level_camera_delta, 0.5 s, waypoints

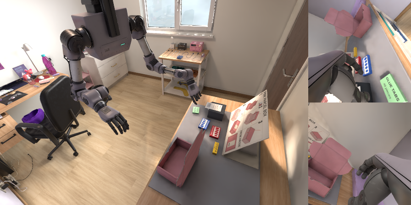R -208 556 493, 36 88 -30, 69 -47 -56, 54, tips 15 12 125, 24 81 125, 5 81 125, -14 81 122, -35 82 110. L 270 740 893, 46 88 -10, 13 5 99, 27, tips 15 -18 124, 23 -75 126, 5 -43 74, -11 -40 66, -27 -37 59. Base. Camera 865, -5 63 77, 100 8 0

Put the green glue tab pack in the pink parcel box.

R500500500500500500501t500499500i500500500r500500500l500500500 L500509504500503500530t500522500i502478500m500500500r500500500l500500500 B500500500
